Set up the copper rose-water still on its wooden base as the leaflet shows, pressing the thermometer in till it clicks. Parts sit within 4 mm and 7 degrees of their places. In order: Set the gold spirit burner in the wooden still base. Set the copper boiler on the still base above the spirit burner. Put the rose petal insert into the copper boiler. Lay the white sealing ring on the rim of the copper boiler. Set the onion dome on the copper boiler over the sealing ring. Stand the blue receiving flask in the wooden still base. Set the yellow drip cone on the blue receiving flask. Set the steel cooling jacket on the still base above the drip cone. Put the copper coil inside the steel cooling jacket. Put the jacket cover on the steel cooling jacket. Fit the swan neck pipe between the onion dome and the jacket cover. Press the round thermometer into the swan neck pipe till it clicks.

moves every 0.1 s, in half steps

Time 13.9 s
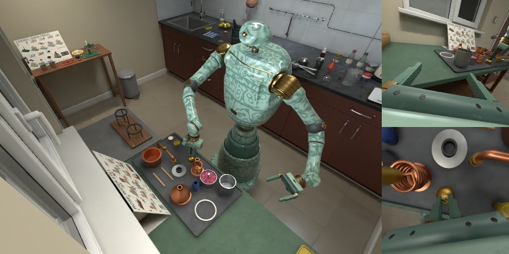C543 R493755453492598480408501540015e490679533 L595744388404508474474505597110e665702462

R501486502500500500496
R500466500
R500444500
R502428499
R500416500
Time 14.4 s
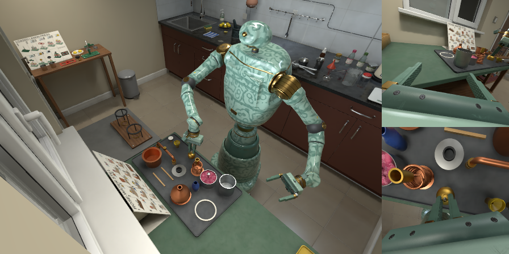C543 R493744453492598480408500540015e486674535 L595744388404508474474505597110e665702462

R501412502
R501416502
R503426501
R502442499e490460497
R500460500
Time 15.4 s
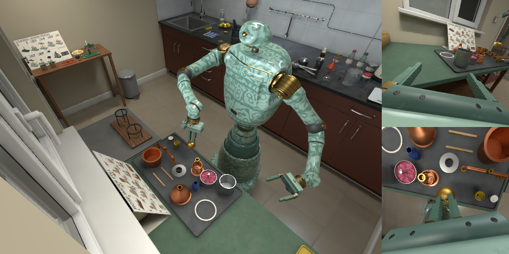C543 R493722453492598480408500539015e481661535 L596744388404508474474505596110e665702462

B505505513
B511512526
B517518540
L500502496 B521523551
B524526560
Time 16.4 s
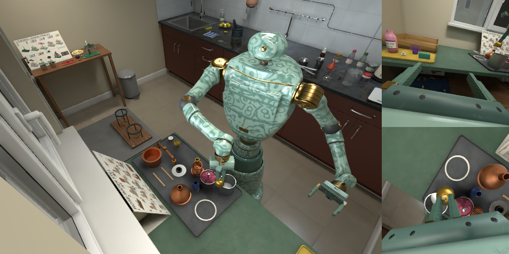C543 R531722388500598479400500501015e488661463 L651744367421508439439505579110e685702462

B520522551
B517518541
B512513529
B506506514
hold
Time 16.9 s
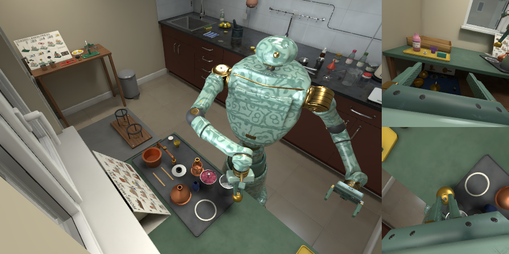C543 R547722372502598479401500490015e497661438 L668744365429508430431505572110e692702464

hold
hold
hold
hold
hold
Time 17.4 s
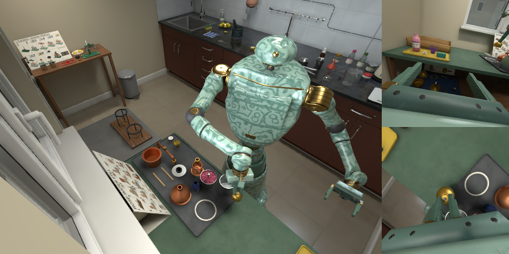C543 R546722373502598479401500490015e496661438 L667744365429508430431505572110e692702464

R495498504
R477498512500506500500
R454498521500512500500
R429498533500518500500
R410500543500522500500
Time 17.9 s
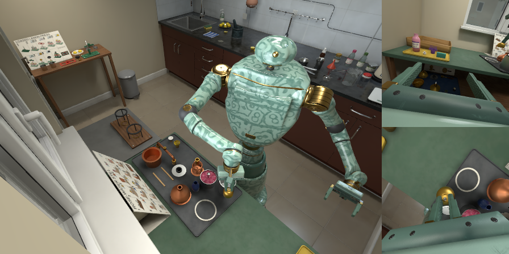C543 R534722378500598478400500500015e488660443 L667744365429508430431505572110e692702464

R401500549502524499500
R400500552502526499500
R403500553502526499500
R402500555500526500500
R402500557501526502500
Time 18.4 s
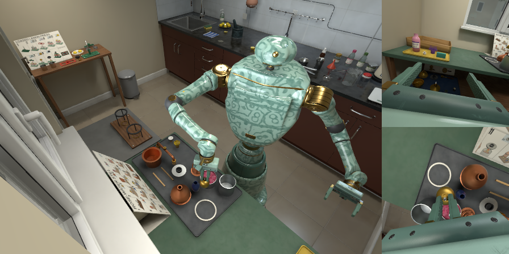C543 R507722392495598479403501525015e470659461 L667744365429508430431505572110e692702464

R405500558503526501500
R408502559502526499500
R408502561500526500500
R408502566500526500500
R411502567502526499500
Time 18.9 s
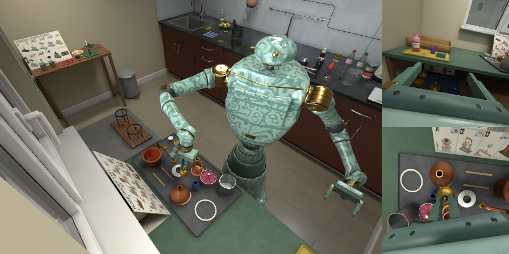C543 R481723408491598481412501548015e459657483 L667744365429508430431505572110e692702464

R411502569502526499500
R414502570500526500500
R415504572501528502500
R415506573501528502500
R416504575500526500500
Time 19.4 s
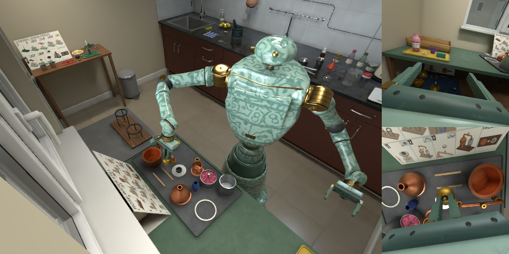C543 R457724427486598485427501569015e455655505 L667744365429508430431505572110e692702464

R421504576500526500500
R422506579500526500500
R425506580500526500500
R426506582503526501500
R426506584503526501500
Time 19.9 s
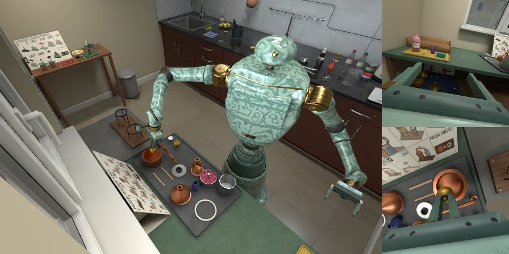C543 R436726449483598489446500584015e457652523 L667744365429508430431505572110e692702464

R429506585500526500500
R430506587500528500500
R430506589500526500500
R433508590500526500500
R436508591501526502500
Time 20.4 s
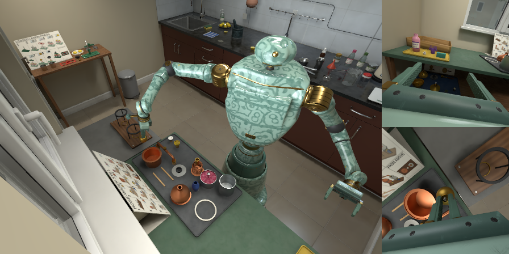C543 R416728473482598494469501595015e460648535 L667744365429508430431505572110e692702464

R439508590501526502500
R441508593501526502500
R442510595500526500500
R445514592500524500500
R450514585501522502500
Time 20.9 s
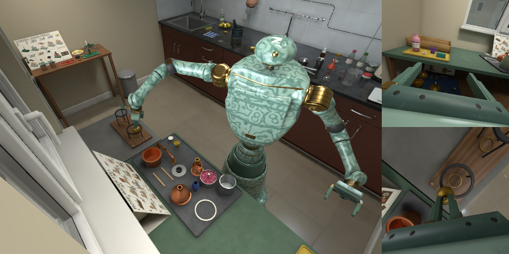C543 R400732497481598498492500600015e462647540 L667744366429508430431505572110e692702464

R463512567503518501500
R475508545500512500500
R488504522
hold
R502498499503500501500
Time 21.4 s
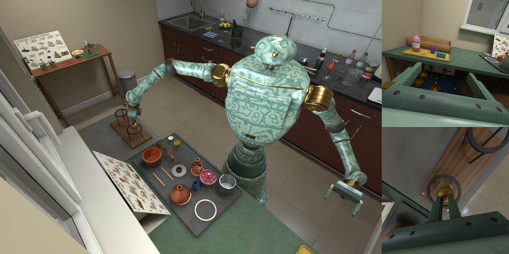C543 R395734506480598500500500600015e462647539 L667744365429508430431505572110e692702464

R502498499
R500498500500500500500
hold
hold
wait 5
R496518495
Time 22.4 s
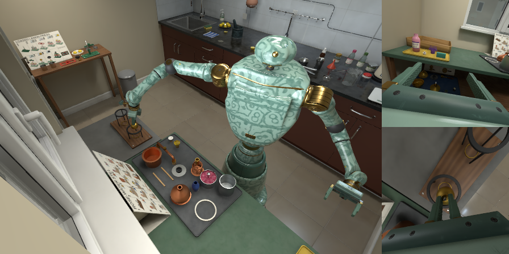C543 R395734506480598500500500600015e462647539 L667744365429508430431505572110e692702464

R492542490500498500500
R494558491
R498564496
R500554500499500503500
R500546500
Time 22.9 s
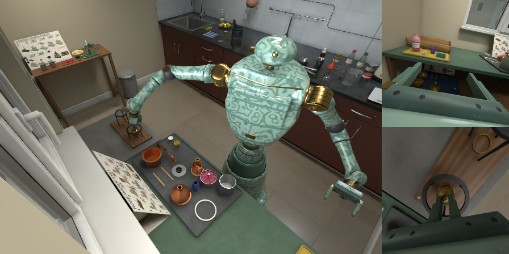C543 R394748504480598500499500600015e460654532 L667744365429508430431505572110e692702464

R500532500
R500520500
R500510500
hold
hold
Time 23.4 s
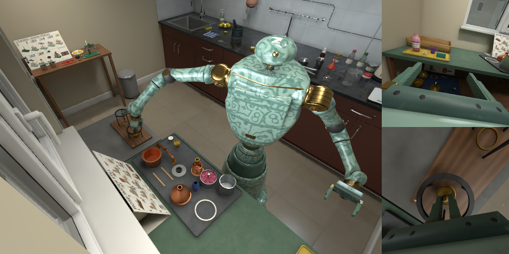C543 R394754504480598500499500600015e459657529 L667744365429508430431505572110e692702464

hold
R500500500500500500510
R500500500500500500509
hold
hold
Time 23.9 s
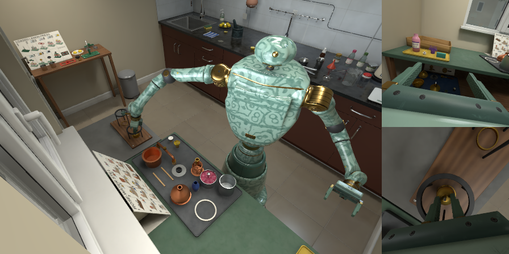C543 R394754504480598500499500600024e459657529 L667744365429508430431505572110e692702464

R501488502
R501468502
R502444499
R503422497
R514424481500496500500
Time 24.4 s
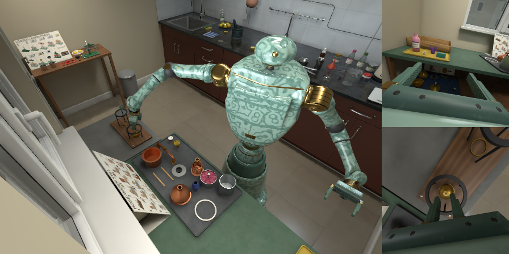C543 R394740504479598500499500600024e460651535 L667744365429508430431505572110e692702464

R532450450500488504500
R546476427499480507507
R553492418497478508500
R554500415497478508524
R556502415497478508500
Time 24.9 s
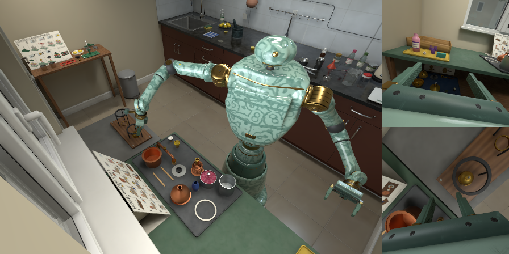C543 R408735484473596494481501598051e462647538 L667744365429508430431505572110e692702464

R555500413497478508503
R554498415497478508500
R556500415497478508500
R555504417499478507500
R553504418499478507500
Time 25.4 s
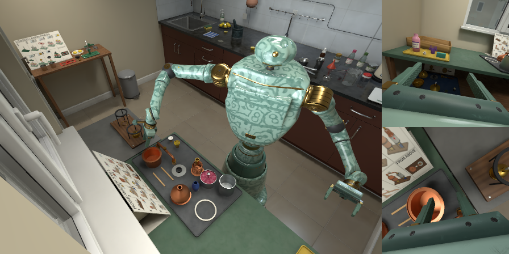C543 R423736461468594485460501592054e460651533 L667744365429508430431505572110e692702464

R550504421497480508500
R543504435499484507500e490512465
R531502455498488505500
R517498472499492503500
hold
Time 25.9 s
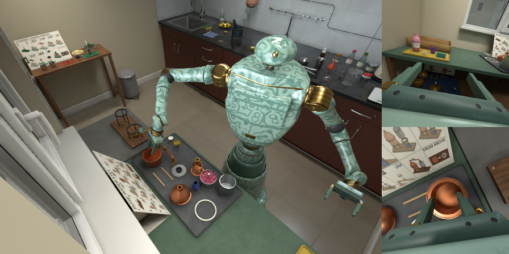C543 R432736447466592480450500586054e458655525 L667744365429508430431505572110e692702464

R502500499
R500500500
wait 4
R501500502
hold
R501500502
hold
hold
R501520502
